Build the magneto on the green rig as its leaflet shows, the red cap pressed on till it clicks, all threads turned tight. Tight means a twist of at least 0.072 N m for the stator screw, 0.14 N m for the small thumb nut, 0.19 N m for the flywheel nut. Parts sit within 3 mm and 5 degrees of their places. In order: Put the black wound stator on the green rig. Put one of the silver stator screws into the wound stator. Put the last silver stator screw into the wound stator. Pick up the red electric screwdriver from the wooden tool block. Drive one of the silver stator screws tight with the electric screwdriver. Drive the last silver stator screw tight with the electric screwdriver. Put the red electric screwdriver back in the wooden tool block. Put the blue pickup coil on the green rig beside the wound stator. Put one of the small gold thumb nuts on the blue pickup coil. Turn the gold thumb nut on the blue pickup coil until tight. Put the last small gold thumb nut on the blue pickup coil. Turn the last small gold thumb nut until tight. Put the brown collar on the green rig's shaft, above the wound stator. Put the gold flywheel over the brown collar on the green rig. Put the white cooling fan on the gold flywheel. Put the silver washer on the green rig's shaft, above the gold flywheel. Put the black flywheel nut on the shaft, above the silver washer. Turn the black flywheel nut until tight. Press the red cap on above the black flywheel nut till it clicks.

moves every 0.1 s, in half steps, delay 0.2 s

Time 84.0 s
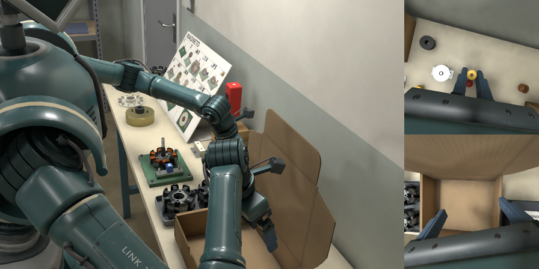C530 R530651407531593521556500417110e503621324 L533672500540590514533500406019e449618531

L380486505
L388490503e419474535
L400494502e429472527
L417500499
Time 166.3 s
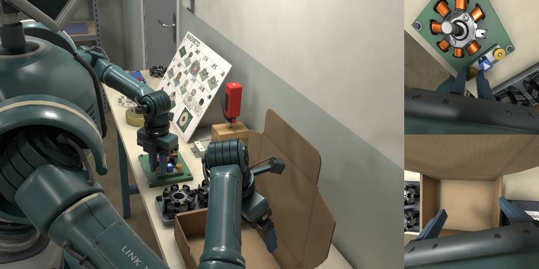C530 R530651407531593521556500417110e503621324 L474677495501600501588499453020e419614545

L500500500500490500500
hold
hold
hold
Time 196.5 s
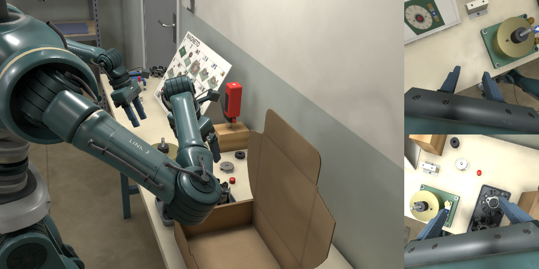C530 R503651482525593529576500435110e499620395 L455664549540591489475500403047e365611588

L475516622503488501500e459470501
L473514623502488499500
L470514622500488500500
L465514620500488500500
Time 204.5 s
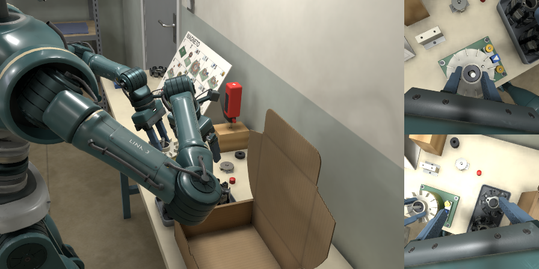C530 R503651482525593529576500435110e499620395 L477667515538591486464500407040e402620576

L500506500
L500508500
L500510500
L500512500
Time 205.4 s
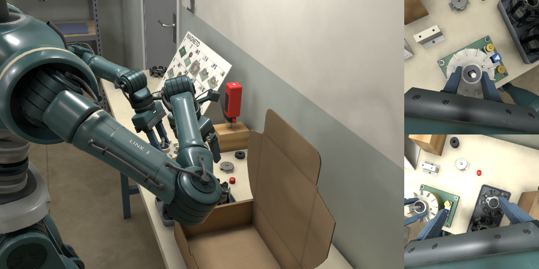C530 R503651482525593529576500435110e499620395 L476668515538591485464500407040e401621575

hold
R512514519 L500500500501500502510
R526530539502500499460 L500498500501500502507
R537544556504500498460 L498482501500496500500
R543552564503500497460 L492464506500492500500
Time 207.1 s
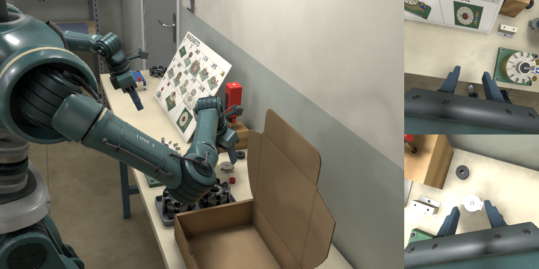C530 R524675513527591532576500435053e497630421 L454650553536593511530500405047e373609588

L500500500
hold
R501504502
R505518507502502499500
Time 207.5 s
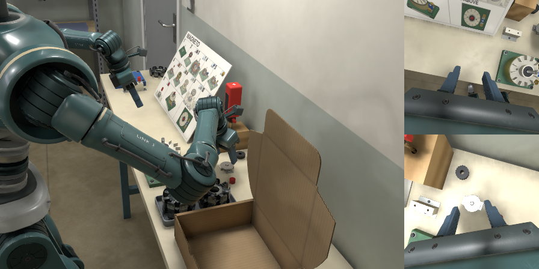C530 R524675513527591532576500435053e497630421 L454650555535593512533500406047e371607589

R509534511
R509536511
R507530510
R504516505
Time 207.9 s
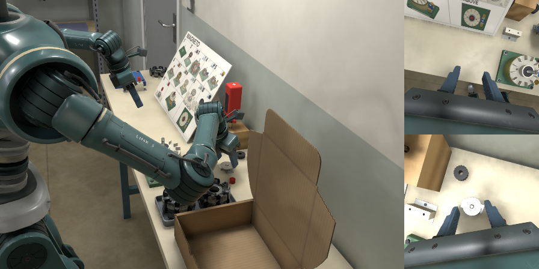C530 R525680514528591532575500434053e497631422 L454650555535593513533500406047e371608589

R501506502
hold
R500500500500500500476
hold
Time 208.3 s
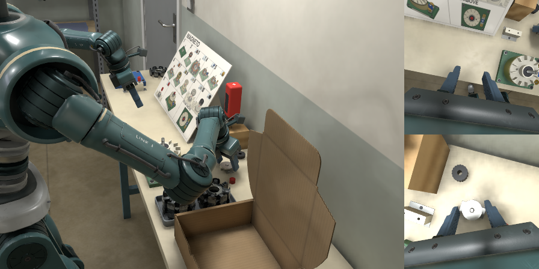C530 R526683515528590532575500434053e496632424 L454650555535593513533500406047e371608589

hold
hold
hold
hold
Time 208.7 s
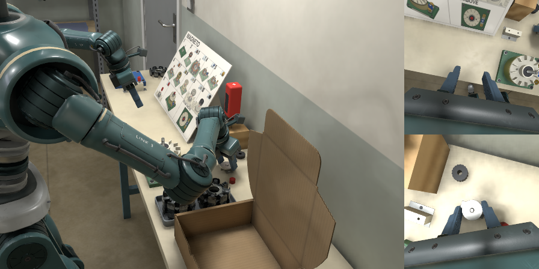C530 R526683515528591532575500434041e496632424 L454650555535593512533500406047e371608589

R498482501
R494462501
R477450501
R456446504
R433444505
R415442506
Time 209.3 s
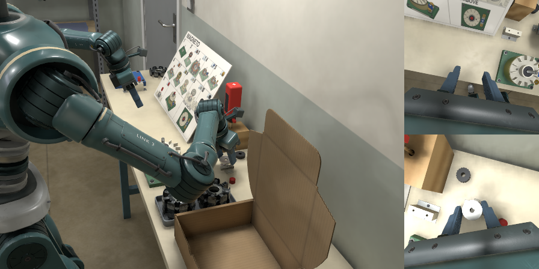C530 R524676515528590532575500434041e497631423 L454650555535593512533500406047e371608589

R403440508
R395440509
R394446507
R399456503e505482541
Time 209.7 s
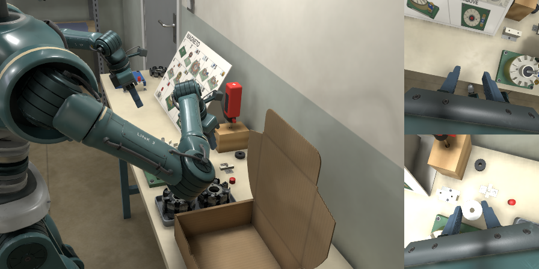C530 R507663517528590532575500434041e497630426 L454650555535593513533500406047e371608589

R410474498e515468535
R423494494497498499500e516466528
R445514494e510478518
R466522493e501494508
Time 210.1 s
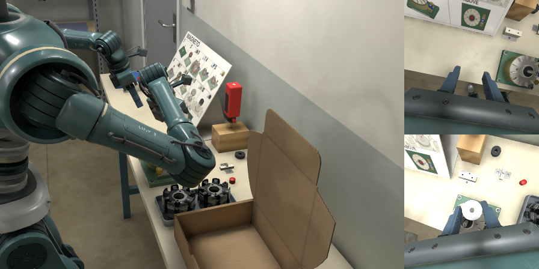C530 R485654517528590532575500434041e498627433 L454650555535593513533500406047e371608589

R485516496e498502501
R495506498
hold
R500502500
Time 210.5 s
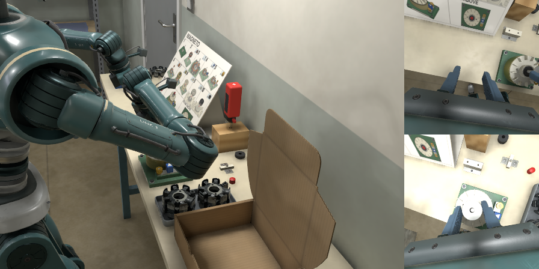C530 R477657516528590532575499434041e499625436 L454650555535593513533500406047e371608589

hold
hold
hold
R502502499501500502500
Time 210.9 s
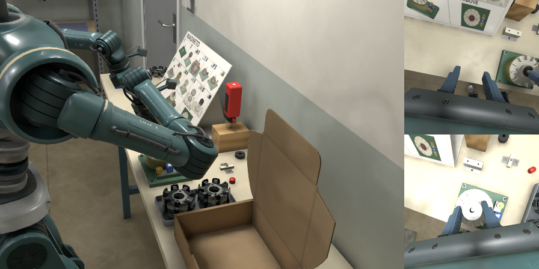C530 R477657516528590532576499434041e499625436 L454650555535593513533500406047e371608589

R502504499
R502506499
R500508500
R500510500
R500510500
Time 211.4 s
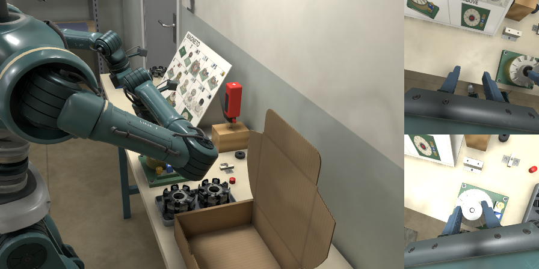C530 R477658516527591532576500435041e499625435 L454650555535593513533500406047e371608589

R500512500
R500512500
R500512500
R500510500
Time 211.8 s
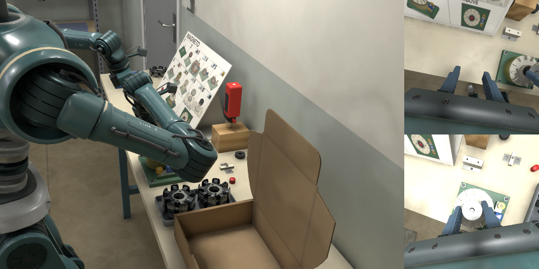C530 R477661516528591532576500434041e498626434 L454650555535593513533500406047e371608589

R500510500
R500512500
R500512500
R500510500
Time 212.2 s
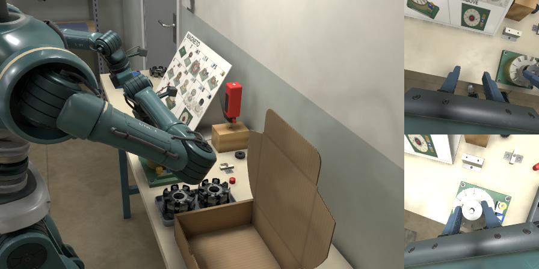C530 R477663516528591532576500434041e498627434 L454650555535593513533500406047e371608589

R500508500
R500506500
R500506500
R500506500
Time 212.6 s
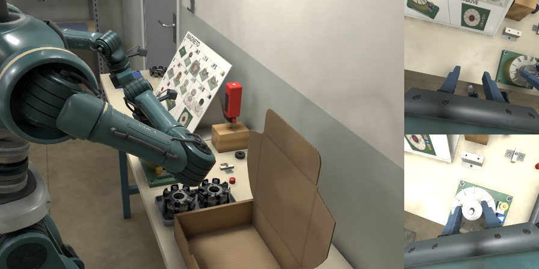C530 R477665516528591532576500435041e497628433 L454650555535593513533500406047e371608589

R500508500
R500508500
R500500500
hold
hold
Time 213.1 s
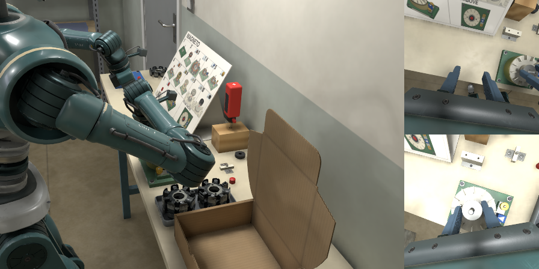C530 R477666516528590532576500434041e497628433 L454650555535593513533500406047e371608589

hold
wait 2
R500500500500500500510
R500500500500500500506
hold
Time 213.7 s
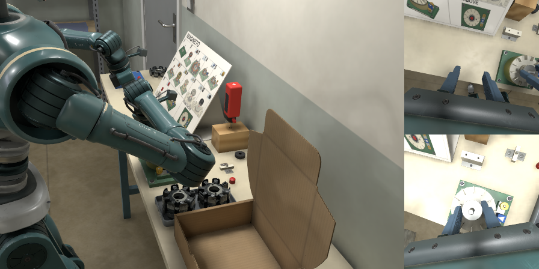C530 R477666516528591532576500434041e497628433 L454650555535593513533500406047e371608589

hold
R503494503
R508478508502498499500
R519468518504494498500
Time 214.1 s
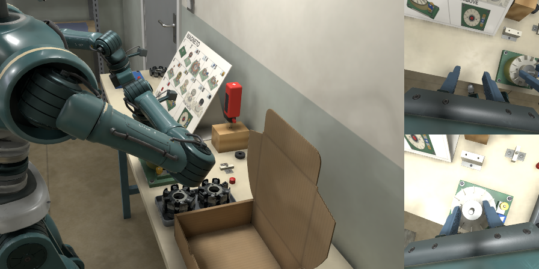C530 R477666516528591532576500434047e497628433 L454650555535593513533500406047e371608589

R543472534504492498500
R570488541504490498500
R596504535504488498500
R611518519505486496500
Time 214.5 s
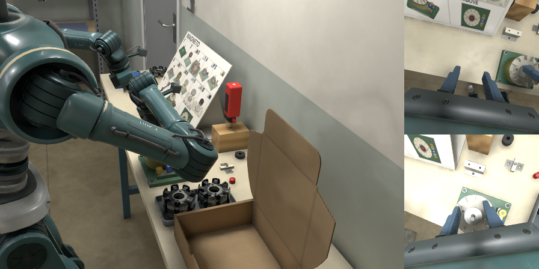C530 R482661520527590535578501437047e499625434 L454650555535593513533500406047e371608589

R618528505505486496500
R619536498503486497500
R615538498504488498500
R604536503504488498500
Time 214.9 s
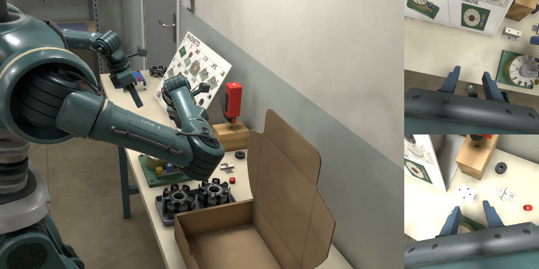C530 R504664525525588539584500445047e502621429 L454650555535593513533500406047e371608589

R589530509503490497500
R572524514503492497500
R554520514504494498500
R536514508502496499500
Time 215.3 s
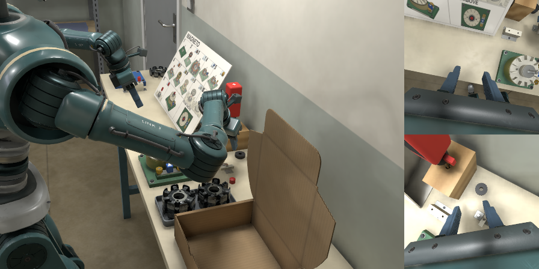C530 R527671525523587543588500453047e503620427 L454650555535593513533500406047e371608589

R517506504
R505500502
hold
hold
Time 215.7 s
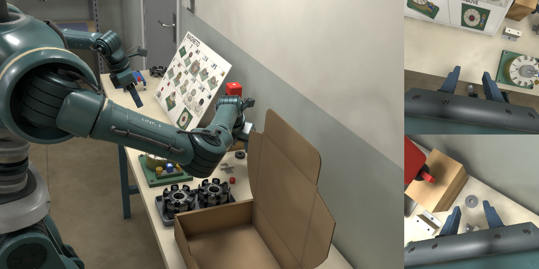C530 R535674527522587545590500456047e502620430 L454650555535593513533500406047e371608589

R503520512
R507538521
R507542521
R506534513
